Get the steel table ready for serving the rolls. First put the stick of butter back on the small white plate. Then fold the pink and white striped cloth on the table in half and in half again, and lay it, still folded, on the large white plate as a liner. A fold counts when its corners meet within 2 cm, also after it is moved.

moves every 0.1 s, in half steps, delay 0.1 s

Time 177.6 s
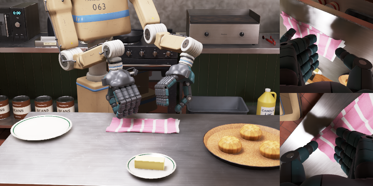C520 R477661640510599489566485426049t500462680i543537683m514537683r486537683l457537683e414619707 L531654640464585461589544513050t500539680i543464683m514464683r486464683l457464683e516595744

R501522504 L485526501498500501500
R500522504 L491526505
R500518506 L494520507
R500512504 L492512507
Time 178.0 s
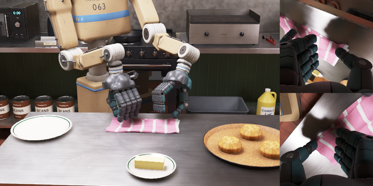C520 R477665640510599489566485426051t500460680i543537683m514537683r486537683l457537683e413619709 L529660639464585461589544512050t500539680i543464683m514464683r486464683l457464683e514595742

R500508504 L492506507
hold
hold
Rt500498500 L500498506
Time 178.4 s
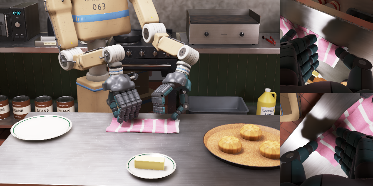C520 R477666640510599489566485426050t500461680i543537683m514537683r486537683l457537683e413619709 L528662639464585461589544513049t500539680i543464683m514464683r486464683l457464683e514594742

L504498505
Rt500497501 L508496503498502501500t500501500
L510494503
hold
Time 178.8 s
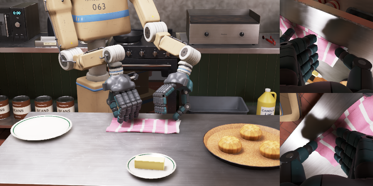C520 R477666640510599489566485426051t500460680i543537683m514537683r486537683l457537683e413619708 L530662638464584460589544512049t500538680i543464683m514464683r486464683l457464683e516593741

Lt500502500
hold
Lt500502500
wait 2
L493498511
Rt500497501 L494500513
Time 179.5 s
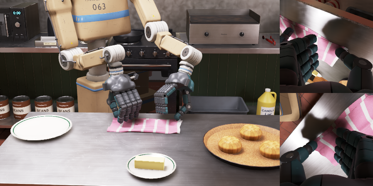C520 R477666640510599489566485426051t500460680i543537683m514537683r486537683l457537683e413619708 L531662638464584460589544512050t500539680i543464683m514464683r486464683l457464683e517592740

hold
hold
hold
L499498509
L503496507
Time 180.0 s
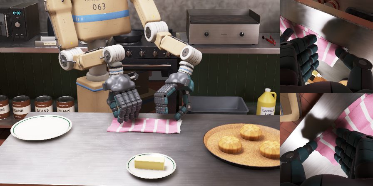C520 R477666640510599489566485426051t500460680i543537683m514537683r486537683l457537683e413619708 L531662638464584460589544512049t500539680i543464683m514464683r486464683l457464683e517592741

L507494506t500503501
L507492506
L503492507t500504501
Lt500504501
